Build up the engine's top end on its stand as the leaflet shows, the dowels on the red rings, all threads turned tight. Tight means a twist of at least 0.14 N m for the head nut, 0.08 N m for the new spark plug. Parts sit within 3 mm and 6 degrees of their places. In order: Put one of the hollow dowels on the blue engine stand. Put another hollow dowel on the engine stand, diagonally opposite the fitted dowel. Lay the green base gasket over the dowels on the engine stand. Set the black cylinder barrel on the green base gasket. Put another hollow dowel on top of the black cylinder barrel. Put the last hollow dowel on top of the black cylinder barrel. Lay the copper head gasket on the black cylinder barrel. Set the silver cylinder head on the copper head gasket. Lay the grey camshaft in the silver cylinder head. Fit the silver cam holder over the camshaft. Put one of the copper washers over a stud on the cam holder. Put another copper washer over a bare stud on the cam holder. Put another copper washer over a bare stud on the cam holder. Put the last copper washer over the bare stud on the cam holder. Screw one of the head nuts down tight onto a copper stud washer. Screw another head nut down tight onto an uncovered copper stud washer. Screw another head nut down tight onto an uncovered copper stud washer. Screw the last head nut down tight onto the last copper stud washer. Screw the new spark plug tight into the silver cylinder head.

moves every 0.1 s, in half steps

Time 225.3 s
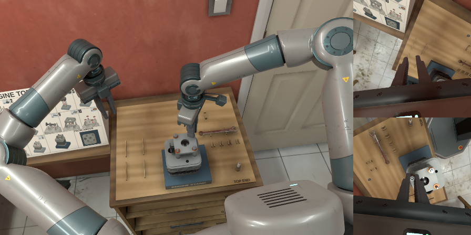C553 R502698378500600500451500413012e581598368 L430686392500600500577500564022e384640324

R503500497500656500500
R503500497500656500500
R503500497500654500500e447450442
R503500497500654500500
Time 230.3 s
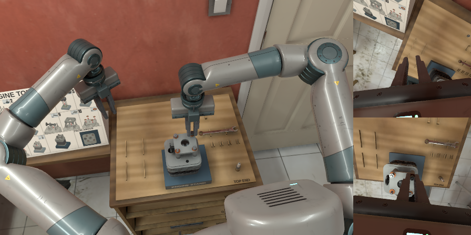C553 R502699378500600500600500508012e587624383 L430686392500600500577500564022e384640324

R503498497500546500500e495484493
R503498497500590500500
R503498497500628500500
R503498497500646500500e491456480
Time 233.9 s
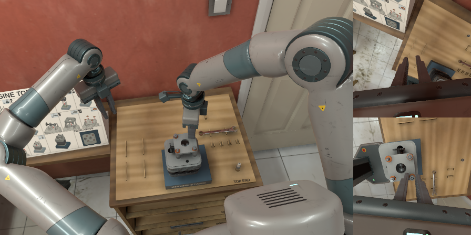C553 R502699378500600500512500599020e556577338 L430686392500600500577500564022e384639324

R501498498500412500500
R503498500500376500500
R504498501500358500500
R503498500500352500500
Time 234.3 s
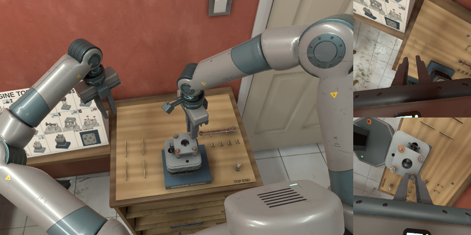C553 R502699378500600499452501588020e565581348 L430686392500600500577500564022e384640324

R501498498500350500500
R501498498500350500500
R501498498502350501500
R503498500502350501500
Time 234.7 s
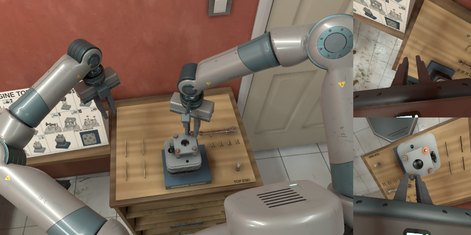C553 R502699378501600500404501527020e573588358 L430686392500600500577500564022e384640324

R504498498500350500500
R504498498500348500500
R501500498500348500500
R501500498499348502500e529566553
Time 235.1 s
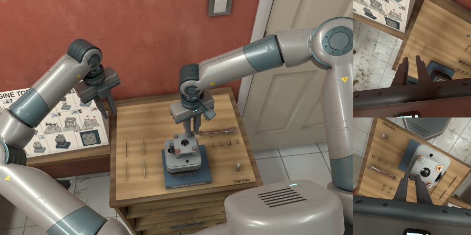C553 R502699378501600500414501449020e580597367 L430686392500600500577500564022e384640324

R501500498500348500500
R503498500500348500500
R504498498500348500500
R503498497500348500500e516560537
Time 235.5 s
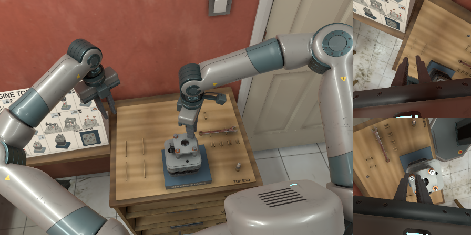C553 R502699378500600500477500403020e584607374 L430686392500600500577500564022e384640324

R501498498500348500500
R501498498500350500500
R501498498500350500500e508556528
R503500497500348500500
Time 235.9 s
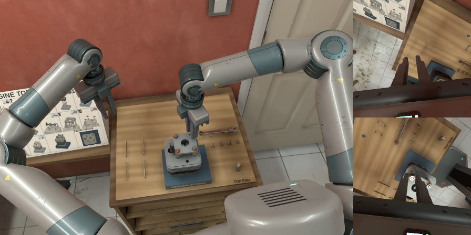C553 R502699378500600500554500416020e586615379 L430686392500600500577500564022e384640324

R503500497500348500500
R503498497500348500500e503550521
R503498500500348500500
R503498500500348500500
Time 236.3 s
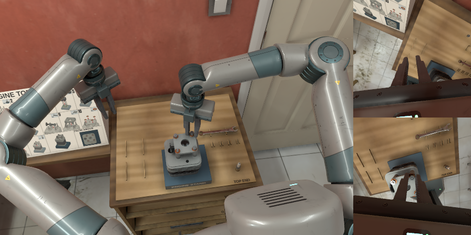C553 R502699378500600500598500481020e587623382 L430686392500600500577500564022e384640324

R503498500500356500500e499546517
R503500497500392500500
hold
hold
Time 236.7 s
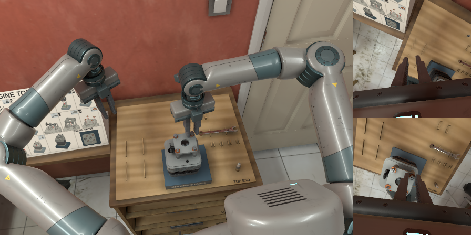C553 R502699378499600500594501535020e587628384 L430686392500600500577500564022e384640324

R503498497501490498480
hold
hold
R501498498500500500500
R501498498500508500500
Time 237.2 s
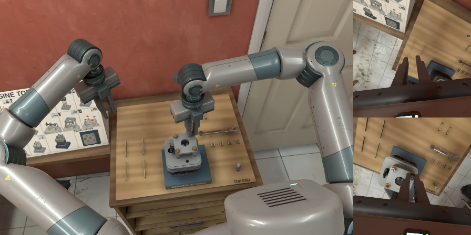C553 R502699378500600500593500537012e587628384 L430686392500600500577500564022e384640324

R501498498500544500500
R501498498500588500500e496476492
R501498498500624500500
R501498498500642500500
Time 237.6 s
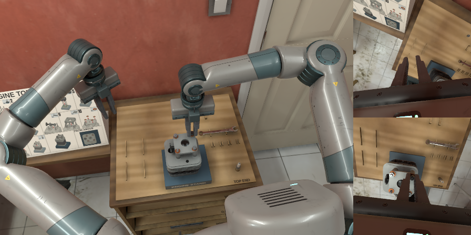C553 R502699378500600500599500513012e587625383 L430686392500600500577500564022e384639324

R503498500500648500500e494456482
R503498500500652500500
R503498500500652500500
R504498498500652500500
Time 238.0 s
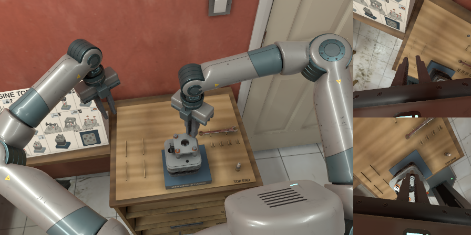C553 R502699378500600500579500439012e586618381 L430686392500600500577500564022e384640324

R504498498500652500500e489452475
R504498498500652500500
R503498497500652500500
R503498497500652500500e480446468
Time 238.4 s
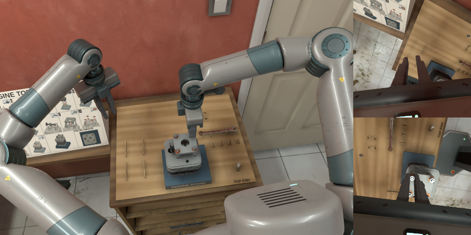C553 R502699378500600500501500400012e585611377 L430686392500600500577500564022e384640324

R503498497500652500500
R503498497500652500500
R503498497500652500500
R503498497500652500500e471444457
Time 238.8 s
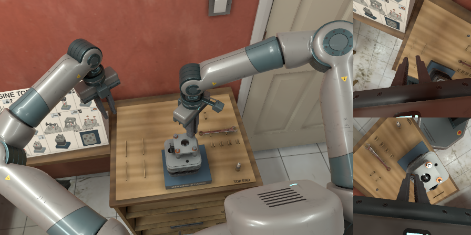C553 R502699378500600500429500430012e582602371 L430686392500600500577500564022e384640324

R503498497500652500500
R503498497500652500500
R503498497500652500500
R503498497500652500500
